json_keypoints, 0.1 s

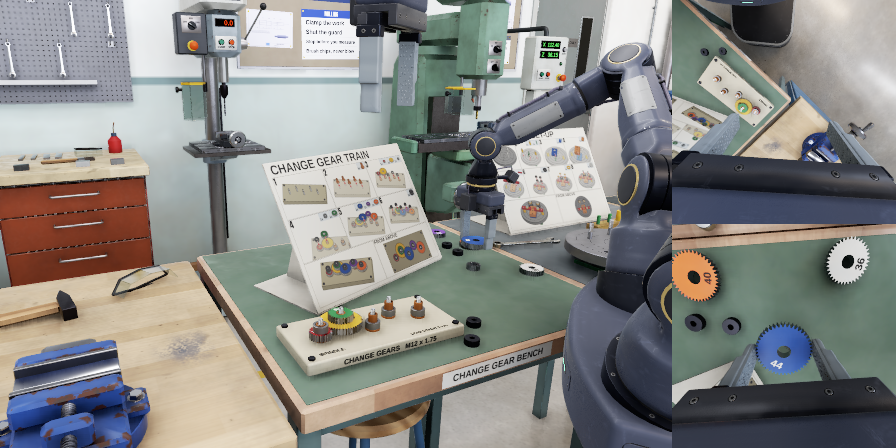R 385 -421 68, 0 0 -100, -79 61 0, 68. L 402 192 418, 0 0 -100, 0 100 0, 110. Base. Camera 206 764 449, 40 -87 -29, -91 -42 1
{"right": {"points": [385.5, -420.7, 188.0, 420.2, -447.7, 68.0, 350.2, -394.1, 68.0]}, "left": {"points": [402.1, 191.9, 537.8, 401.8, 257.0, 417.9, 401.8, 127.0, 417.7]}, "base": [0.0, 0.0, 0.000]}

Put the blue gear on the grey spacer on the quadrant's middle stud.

{"right": {"points": [397.3, -366.2, 193.1, 427.3, -390.8, 73.0, 366.4, -341.7, 73.2]}, "left": {"points": [402.5, 192.1, 537.5, 402.1, 257.2, 417.5, 402.1, 127.2, 417.5]}, "base": [0.1, 0.0, 0.000]}
